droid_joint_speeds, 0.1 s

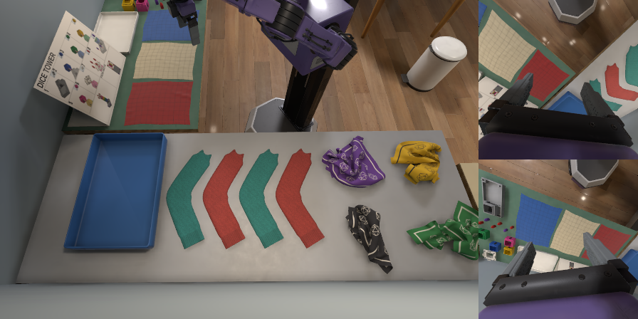R joints 165 -15 -54 92 56 -111 -17, 375 -454 1185, 0 0 -100, 0 100 0, 94. L joints 130 -7 73 48 88 127 -172, 507 -64 1144, 0 0 -100, 0 100 0, 94. Torso joints 676. Base. Camera 743 695 1757, -20 -37 -91, -86 51 -1

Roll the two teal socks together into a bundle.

[0.00, 0.00, 0.00, 0.00, 0.00, 0.00, 0.00, 0.00, 0.00, 0.00, 0.00, 0.00, 0.00, 0.00, 0.00, 0.00, 0.000, 0.130, 0.000, 0.01]
